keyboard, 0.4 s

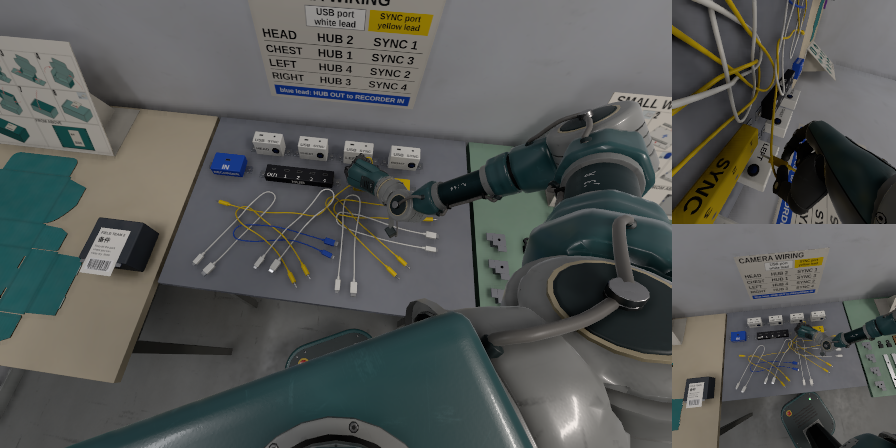R 73 665 480, 11 43 89, -99 -1 13, 1, tips 18 35 106, 19 56 108, 6 45 63, -10 43 56, -22 42 50. Base. Head -18 65. Camera 741, 0 91 41, 100 0 0

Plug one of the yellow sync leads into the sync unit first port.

> d1 f15 s4 i4 x1
